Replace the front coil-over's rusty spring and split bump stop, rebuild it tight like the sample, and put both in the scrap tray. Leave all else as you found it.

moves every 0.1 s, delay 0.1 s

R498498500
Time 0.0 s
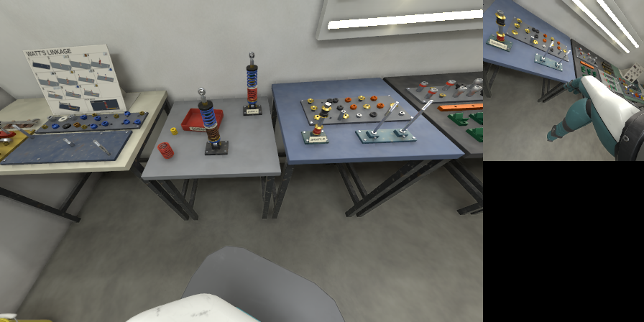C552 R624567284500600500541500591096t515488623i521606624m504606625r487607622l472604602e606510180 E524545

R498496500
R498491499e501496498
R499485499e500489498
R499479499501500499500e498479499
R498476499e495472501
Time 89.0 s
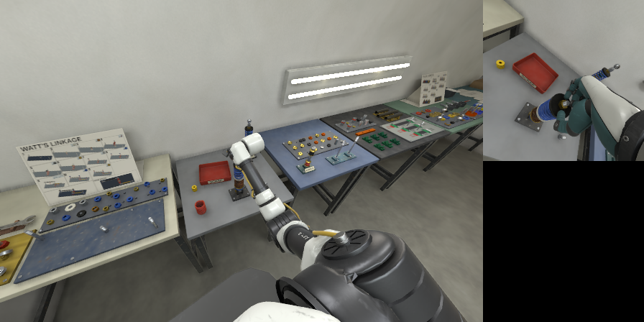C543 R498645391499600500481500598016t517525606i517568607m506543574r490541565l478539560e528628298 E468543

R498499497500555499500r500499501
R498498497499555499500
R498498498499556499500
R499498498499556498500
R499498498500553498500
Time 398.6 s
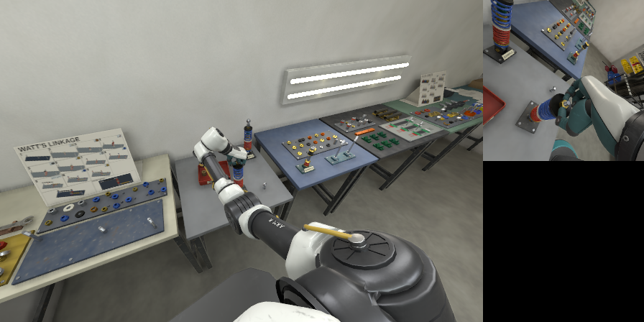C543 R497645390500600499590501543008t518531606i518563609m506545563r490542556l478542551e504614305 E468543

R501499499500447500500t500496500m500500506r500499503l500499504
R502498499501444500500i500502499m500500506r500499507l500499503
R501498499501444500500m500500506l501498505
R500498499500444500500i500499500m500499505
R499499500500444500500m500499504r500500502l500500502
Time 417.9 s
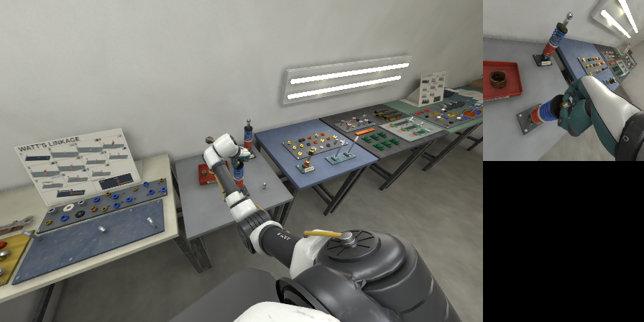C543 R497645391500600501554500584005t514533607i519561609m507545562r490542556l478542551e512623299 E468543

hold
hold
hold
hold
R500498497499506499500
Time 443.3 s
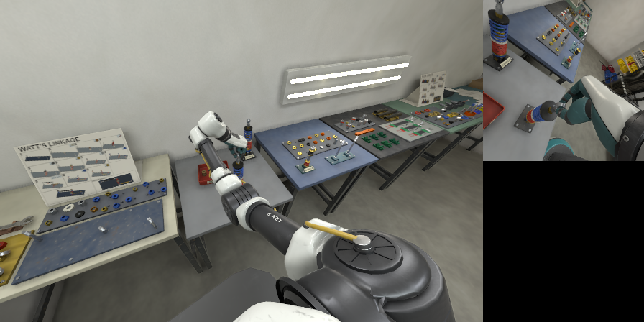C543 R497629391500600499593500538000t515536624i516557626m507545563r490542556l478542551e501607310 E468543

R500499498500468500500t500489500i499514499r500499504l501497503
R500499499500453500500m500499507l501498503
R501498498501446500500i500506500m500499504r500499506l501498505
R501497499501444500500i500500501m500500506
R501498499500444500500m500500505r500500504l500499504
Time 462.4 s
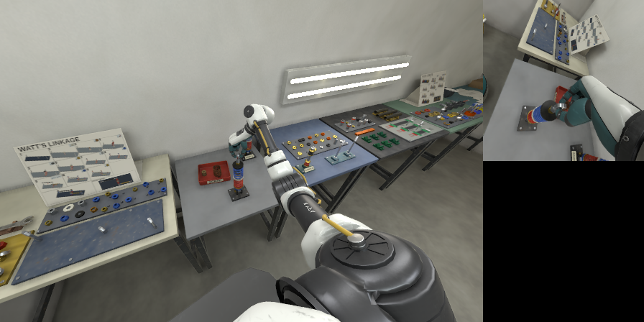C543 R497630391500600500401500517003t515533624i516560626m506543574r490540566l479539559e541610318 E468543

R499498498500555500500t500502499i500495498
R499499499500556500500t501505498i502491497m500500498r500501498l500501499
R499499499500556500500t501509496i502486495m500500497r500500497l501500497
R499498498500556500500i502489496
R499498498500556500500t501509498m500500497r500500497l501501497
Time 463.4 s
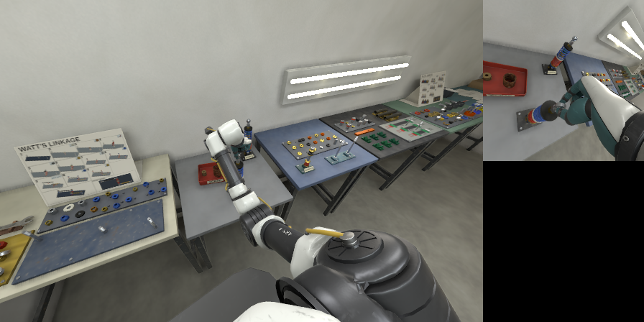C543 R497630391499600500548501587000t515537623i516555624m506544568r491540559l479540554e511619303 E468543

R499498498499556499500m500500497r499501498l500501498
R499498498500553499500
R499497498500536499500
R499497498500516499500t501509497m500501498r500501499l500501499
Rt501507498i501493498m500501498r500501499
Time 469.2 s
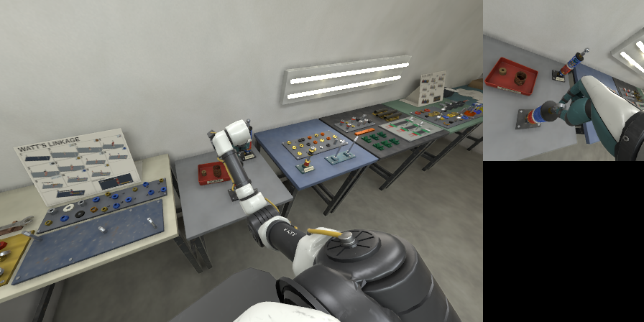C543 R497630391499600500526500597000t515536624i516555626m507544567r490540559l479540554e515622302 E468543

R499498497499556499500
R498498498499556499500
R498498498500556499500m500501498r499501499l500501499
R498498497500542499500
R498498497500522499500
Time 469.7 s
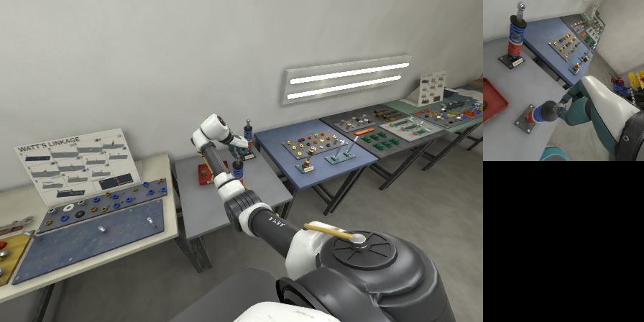C543 R497630391500600500592500540000t514536624i516555626m507544564r490542557l478541552e502608310 E468543

R498498498r500501499l500500499
hold
hold
R498498498499498500500t502506498i502491497
R498498498499497500500t500502499i500498499
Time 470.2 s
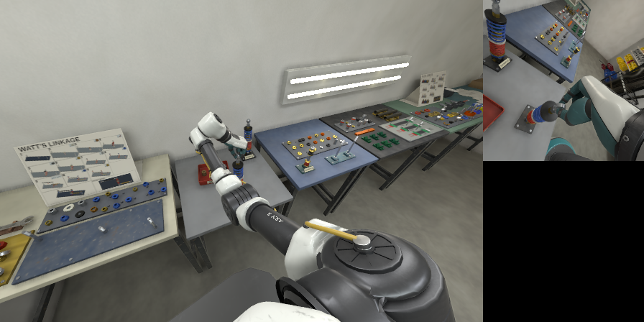C543 R497630391500600500594500535000t515536624i516555626m507545563r490542556l478541551e501607311 E468543

R498498498500496500500t500499500i500501500
R498498498500493501500t499497500i499503500
R499498498500476501500t500494500i500506499m500500501r500499501l500500501
R499499498500457500500t500488500i499514499m500499505r500499502l500500503
R500499498500446500500t500491501i499515499m500499504r500498506l500499503
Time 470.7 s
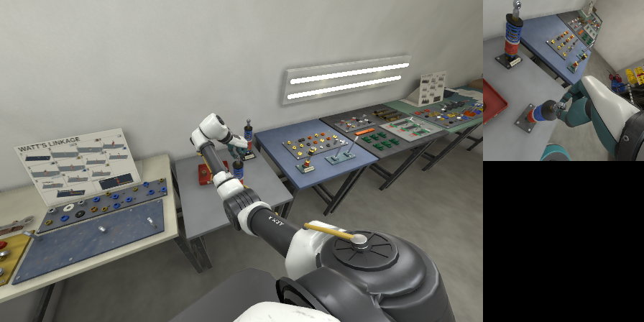C543 R496630391500600500578501563008t514530624i516562625m507544565r490542557l478541552e505613306 E468543

R501498499500444500500m500499507r500499505l501498506
R501497499500445500500i500502500l501499503
R500498499501444500500t501500500i500497500m500500506r500500502l500500503
R499498499501444500500r500500502l500500502
R500499498500444500500r500500502
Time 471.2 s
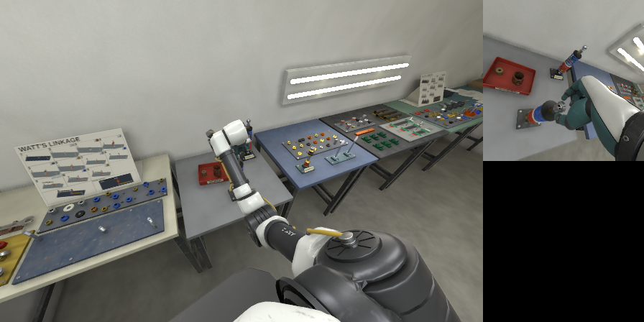C543 R496630391500600500493500600017t515525624i515570625m507543573r490540563l478540557e522623303 E468543

R500498498500444500500r500500502
R500498498500444501500r500500502l501500501
R500498499499445501500r500500502
R500498499499445500500
R500498499499444500500l500499501
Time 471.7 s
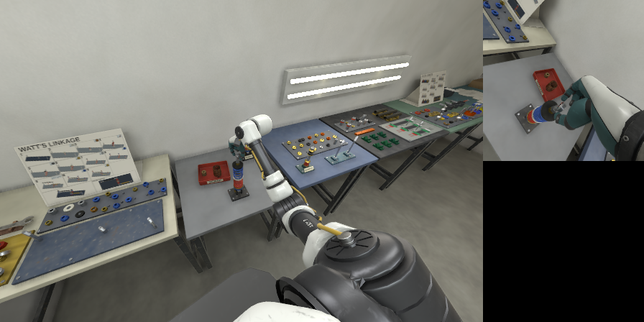C543 R496630391501600500414501551017t515525624i515570625m507543574r490540566l479540559e541616313 E468543

R500498499499444501500
R500497499499447501500
R500497499500451501500
R499497498500464501500
R500498498500483500500
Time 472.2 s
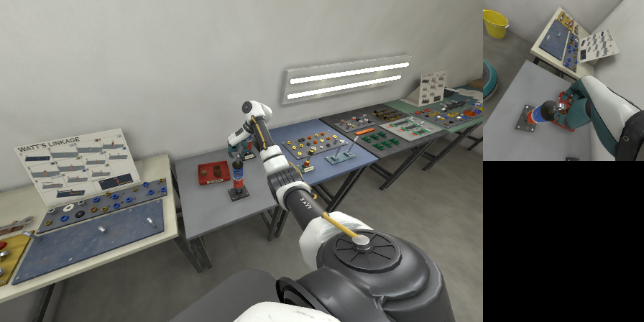C543 R496630391500600500405500469017t515525624i515570625m507543574r490540566l479539560e532599326 E468543

R500498497
hold
R501498498500500500500
hold
hold
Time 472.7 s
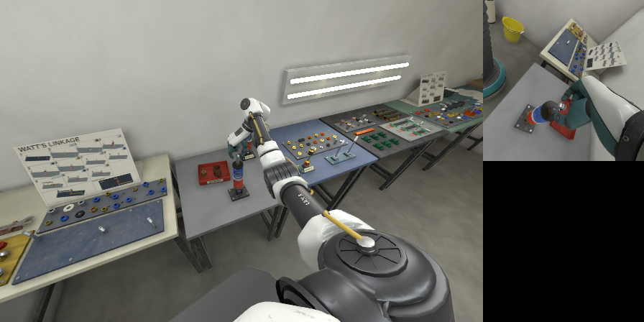C543 R496630391500600500406500465017t515525624i515570625m507543574r490540566l479539560e531598326 E468543

R499498498500502500500t500505500i500497500
R499498498500503500500
R500498498501504500500i500497500
R500498498501504500500t500504500i500497500
R500498498500504500500t500504500i500497500
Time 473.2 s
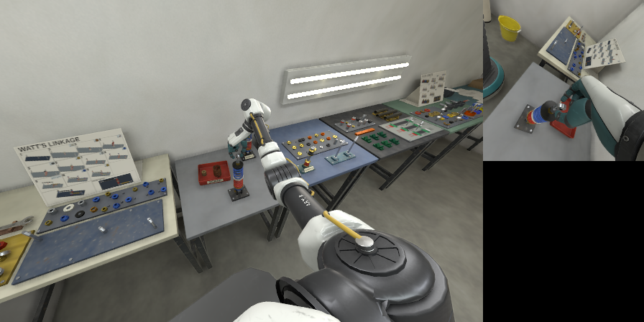C543 R496630391500600501405500470010t515530624i515567625m507543574r490540566l479539560e533600325 E468543

R499498498500507500500i500497500
R499499499500522500500t500504500i500496500
R500499499500540499500t499504500
R500499498500551500500t500499500i501496501
R499498497500555500500t500499500i500496501
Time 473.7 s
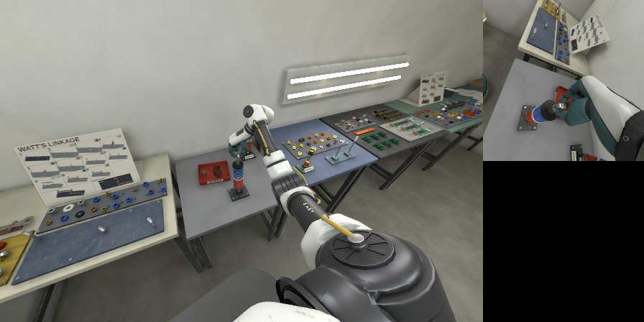C543 R496630391501600500401501517005t514533625i515563625m507543574r490540566l479539560e541610318 E468543

R498498497500555500500t501504499i500498499
R498499498500555500500t502510497i501494497m500500498r500500498l500501498
R499499499501555500500t503514496i502490496m500500497r500500497l501500497
R499499499501556500500
R498498499500556499500i501493498m500500497r500500497l501501497
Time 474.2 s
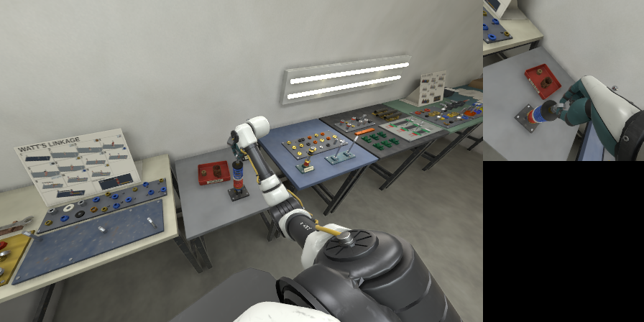C543 R496630391499600500457500590000t516537623i516557624m507544571r490540563l479539557e532623306 E468543

R498498499500556499500m500500497r500500497l501501497
R498498499500556499500m500500497
R499498499500555499500i501495498m500500497r500500497l500500498
R499498499500555499500t501509497m500500497l500500498
R499498499499555499500m500500497r500501497l500500498
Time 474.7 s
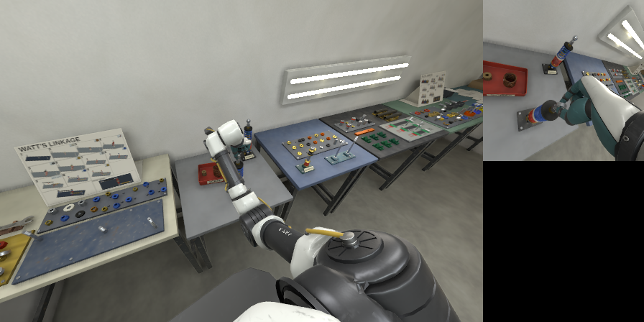C543 R497630391499600500548501588000t515538623i516557624m507544567r490540559l479540554e511620303 E468543

R499498499499556499500m500500497l500501498
R499497499499554498500m500500497
R499497499500536498500m500501498r499501498l500501499
R499497499500516499500
R500497498
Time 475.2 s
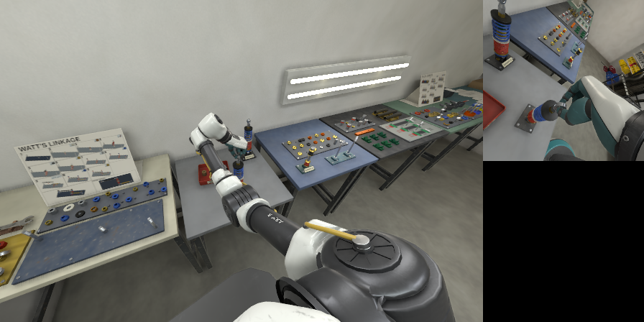C543 R497630391500600500594500535000t515538623i516557624m507545563r490542556l478541552e501607311 E468543

Rm500501499r500502499l500501499
Rt502507498i500496499
Rt501504499i500498500r500501500
Rt500501500i500499500m500499501r500499500l500499501
Rt499498500i500502500m500499501
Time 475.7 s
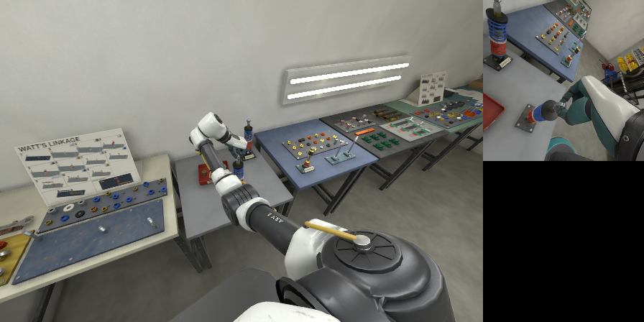C543 R497630391500600500594500535000t515537624i516558624m507545563r490542556l478542551e501607311 E468543

Rt499496500i500504500r500499500
Rt500489500i500510500m500500502r500499502l501500501
Rt500488500i499511501r500499504l501498503
Ri499508501m499499507r500499503l501498505
Rm499498508r500499506l500499504
Rt500498501m499499507l500500503
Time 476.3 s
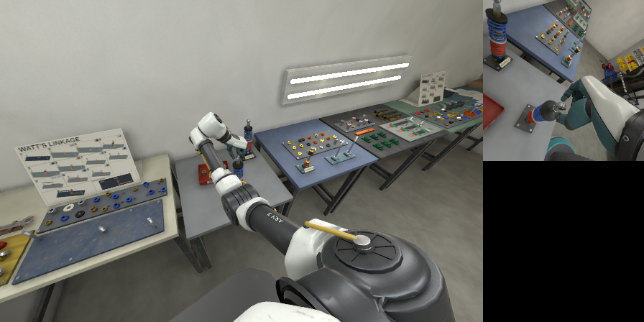C543 R497630391500600500594500535017t515525624i515569625m507544568r490541560l479539555e501607311 E468543

Ri500501500m500500504r500500504
Rr500500502l500500502
Rm500501502r500500502
Rr500500502l500500502
Rl501500501
Rl501500501
hold
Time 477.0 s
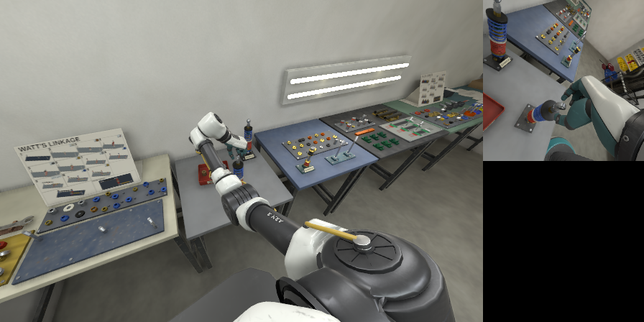C543 R497630391500600500594500535019t515523625i515571625m506544574r490540566l479539559e501607311 E468543

hold
hold
R500497499
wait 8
R499499499500479500500
R500499498500457500500
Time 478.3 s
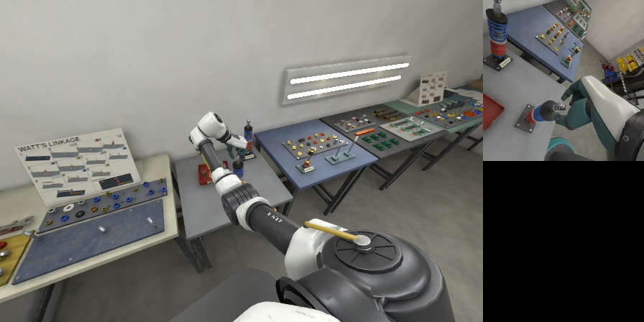C543 R496630391500600500590501543019t515523625i515571625m506544574r490540566l479539559e502608310 E468543

R501499497500444500500
R501498498501443500500
R500498499501444500500
R500498498500444500500
R500498498500443500500
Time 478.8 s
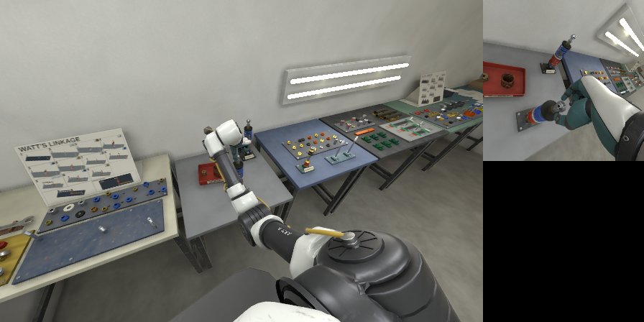C543 R497630391500600500516500599019t515523625i515571625m506544574r490540566l479539559e517622303 E468543

R500499499500442500500
R499498499500443501500
R500498498500443501500
R500498498500443501500
R500498498500443500500
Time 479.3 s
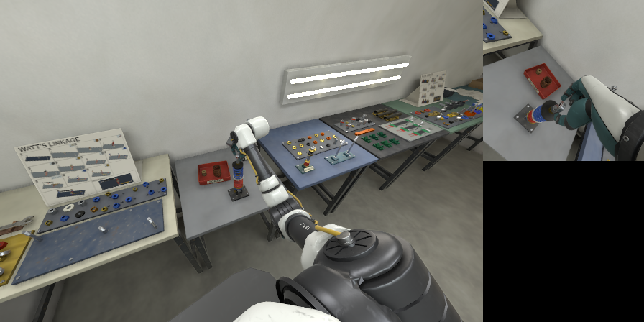C543 R496630391501600500426500567019t515523625i515571625m506544574r490540566l479539559e540619310 E468543

R500498499499444500500
R500498499499445501500
R500497499499447501500
R500497499499450501500
R499497498500463500500
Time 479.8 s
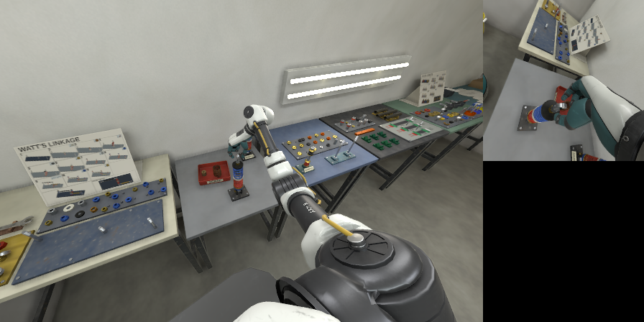C543 R496630391500600500402500481019t515523625i515571625m506544574r490540566l479539559e535602324 E468543

R499497498500481500500
hold
hold
hold
hold
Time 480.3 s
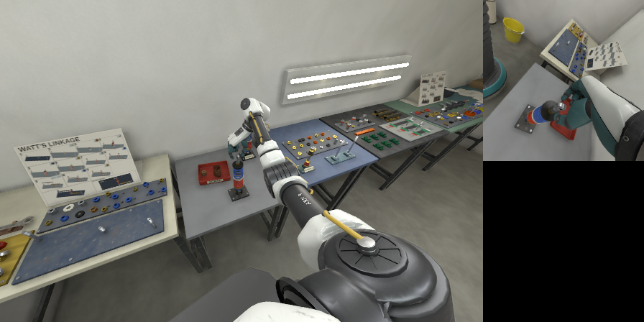C543 R496630391500600500406500465019t515523625i515571625m506544574r490540566l479539559e531598326 E468543

Rt500502500
R499498498500502500500t500506500i499496500
R499498498500503500500
R500498498501504500500t500506500i500496500
R500498498501504500500t500505500i500495500
R500498498500504500500t500505500i500495500
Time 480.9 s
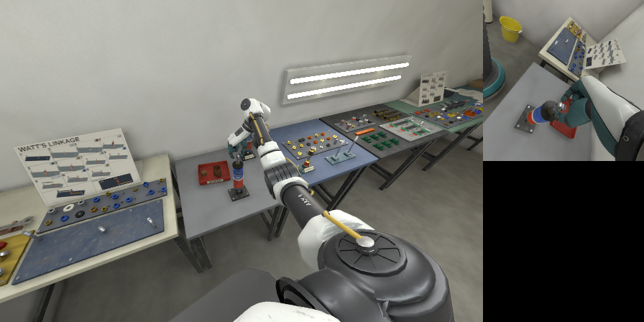C543 R496630390500600500405500469011t515530625i515567625m506544574r490540566l479539559e533600325 E468543

R500498498500507500500t500505500i500495500
R500499498500522500500t500505500i500495500
R500499498500540500500t500505500i501495500
R500499498500551500500t500501499i500495500
R499498497501554500500t501503499i500498499
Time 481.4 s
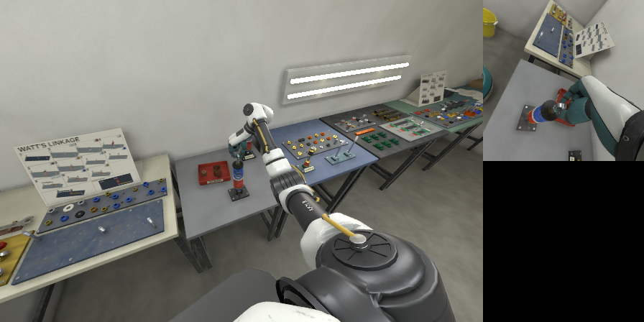C543 R497630390501600500400501507002t514535625i516561626m506544574r490540566l479539559e541610318 E468543

R498499498501556500500t501506498i501494498m500500499r500500499l500500499
R498499498500556500500t502511497i502490496m500500497r500500497l500500497
R498498499500556500500t502512496i502489496
R499498499500556500500m500500497r500500497
R499498499500555500500m500500497r500500497l501501498
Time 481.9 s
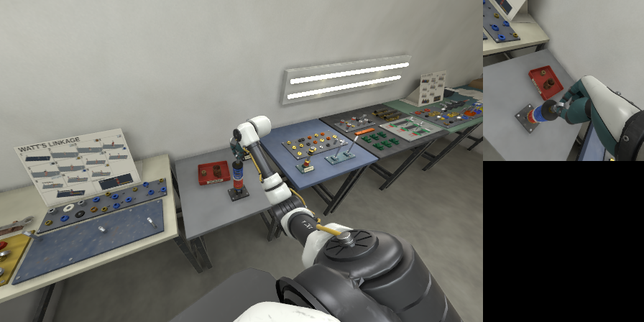C543 R496630391500600500449500586000t515538624i516557624m506544572r490540563l479539557e532623306 E468543

R499498499500555499500i501493498m500500497l501501498
R499498499500556499500m500500497r500500497l501501498
R499498499500555499500m500500497r500500497l500500498
R499498499500556499500m500500497l500500498
R499498499499556499500m500500497r500501497l500500498
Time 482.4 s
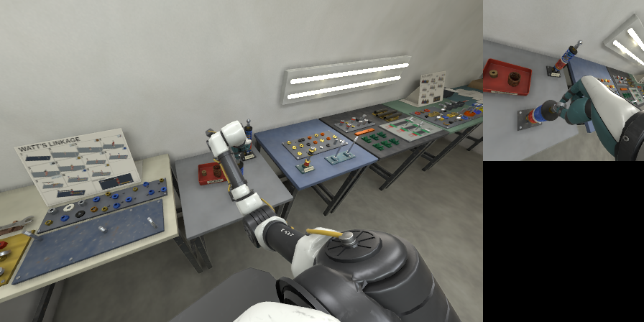C543 R497630391499600500540500592000t515538624i516556624m506544568r490540559l479540554e511620303 E468543

R499498499499556499500
R499498499499553499500m500500497l500501498
R500497498499537498500
R500497498t502510497m500501498r499501499
hold
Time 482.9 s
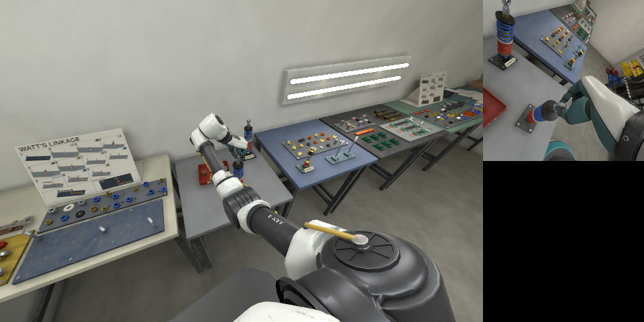C543 R497630391500600500594500535000t515538624i516556624m506544564r491541557l478541551e501607310 E468543

R500497498500500500500
Rr500502499
hold
Rt501506498i501496499r500501500
R500498499500498500500t500501500i500499500r500499500
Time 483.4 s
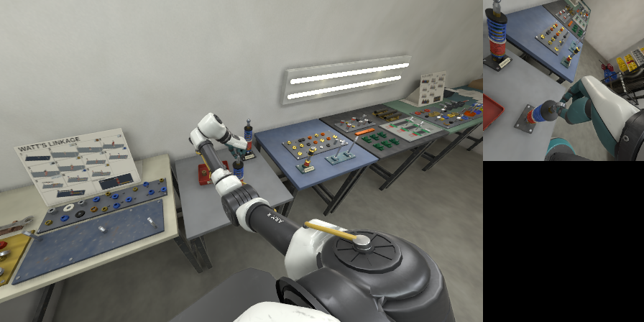C543 R497630390501600500594499535000t515538624i516556624m506545563r490543556l478541551e501607310 E468543

R500498499500497501500t500498500i500502500
R500498499500496501500t500496500i499504500r500499500
R499498498500487500500t500489500i499510500m500500502r500499502l500499501
R499498498500468500500t500486500i499512501m500498504r500499504l500499503
R499499498500452500500t500490500i499508500m500498508r500499503l501497504
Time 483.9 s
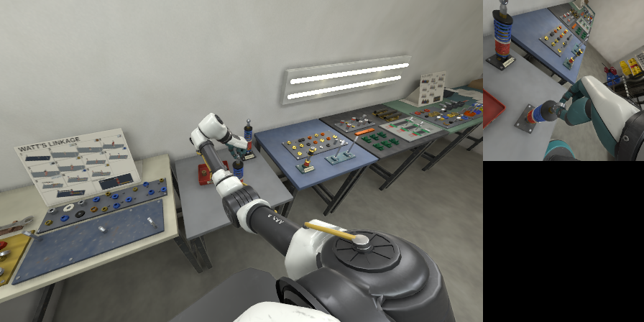C543 R497630391500600500588500547008t515531624i516563625m506545564r490541557l478541551e503612307 E468543

R501498498500445500500t500496500m500499504r500499506l501499505
R501498498500445500500i500501500m500500502l500500504
R500498499500444500500m500500502r500500504l500500503
R500499499501445500500m500500502r500500502
R499498499501445500500m500500502r500500502l500500502
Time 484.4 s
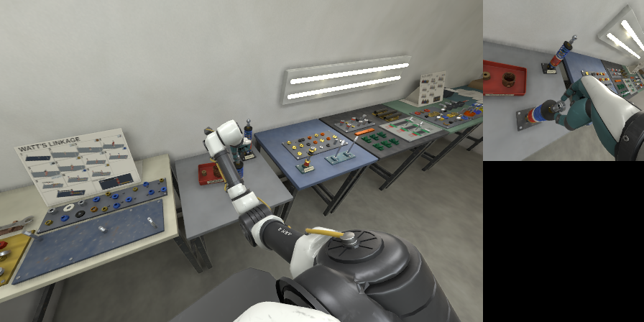C543 R497630391500600500514500599017t515524624i515570625m506543570r490540564l478539557e520623303 E468543

R499498498500444500500m500500502r500500502
R499498498500444500500m500500502
R500499498499444501500m500500502l501500501
R500498499499444501500m500500502
R500497499499444501500
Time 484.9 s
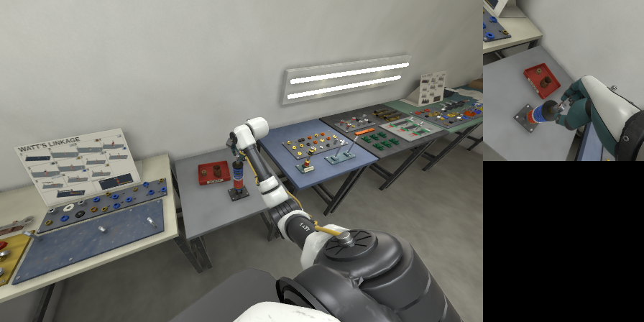C543 R496630391501600500426500568017t515524624i515570625m507543573r490540566l479539559e541618312 E468543

R500498499499445501500
R500498499499446501500
R500497499500449501500
R500497499500455501500
R500497498500471500500
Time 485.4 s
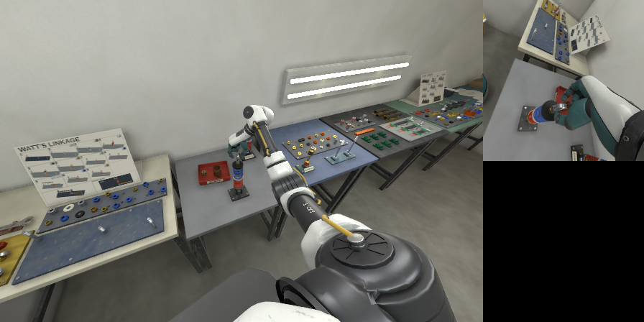C543 R496630391500600500402500482017t515524624i515570625m507543574r490540566l479539560e534601325 E468543

hold
hold
hold
hold
hold
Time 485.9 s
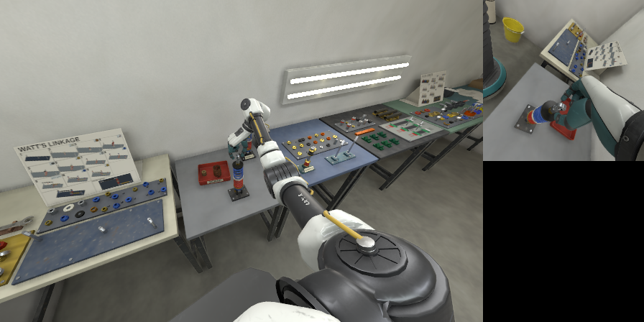C543 R496630390500600500406500465017t515524624i515570625m507543574r490540566l479539560e531598326 E468543

R499499499
R500499498
hold
hold
hold
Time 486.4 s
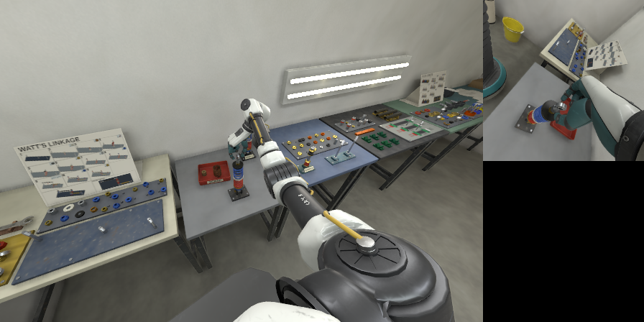C543 R497630390500600500406500466017t515524624i515570625m507543574r490540566l479539560e532598326 E468543

R500498499500499500500t500505500i500496500
hold
R499498498i500496500
Rt500504500i500495500
Rt500504500
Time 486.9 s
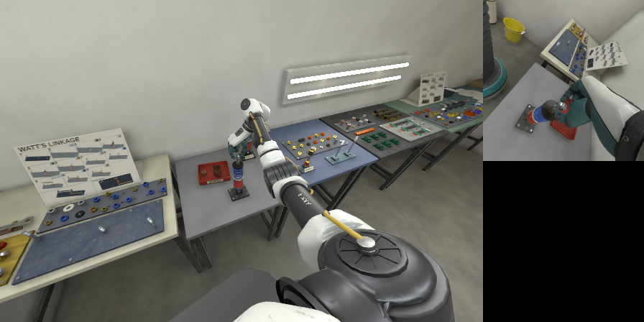C543 R497630390500600500406500465010t515529624i516565625m507543574r490540566l479539560e531598326 E468543

Ri500495500
Rt500504500i500495500
Rt500504500i501495500
Rt500504500i501495500
Rt500504500i501495500
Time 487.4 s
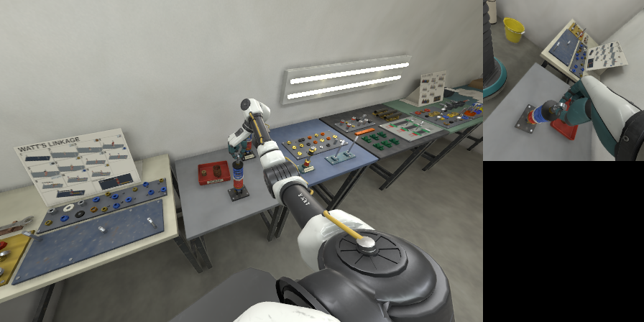C543 R497630390500600500406500465001t515535624i516559626m507543574r490540566l479539560e531598326 E468543

Rt500504500i499500500
Rt500509497i501490496m500500499r500500499l500500499
Rt502519492i503480491m500500497r500500497l500500497
Rt504527487i506472486
Ri505474487m500500497r500500497
Ri505474487m500500497r500500497l501501498
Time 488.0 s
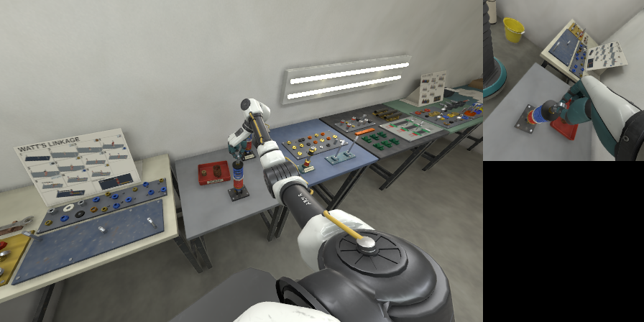C543 R497630390500600500406500465000t515538624i516554624m507543571r490540563l479539557e531598326 E468543

Rt504526488m500500497l501501498
Rt504528487i505474486m500500497r500500497l501501498
Rt504529486i505473486m500500497r500500497l500500498
Rm500500497l500500498
Rm500500497r500501497l500500498
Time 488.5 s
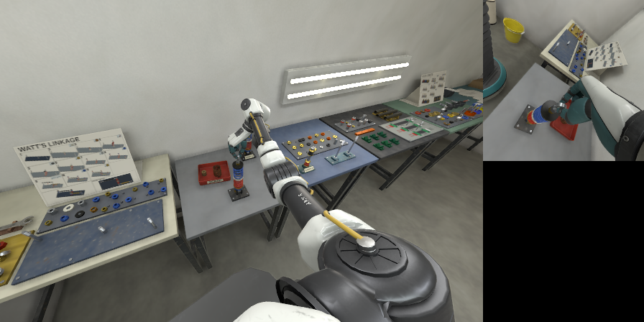C543 R496630390500600499406499465000t514538624i517554625m507543567r491540559l479540554e532598326 E468543

R500498498501502500500
R500498498501506500500t505529485m500501498l500501498
R500498498501512499500t505526488i504477488m500501498r499501499
R500498498500519499500t505522491i504481491r499501499
R500498498500524499500t505525489i504478489l500501499
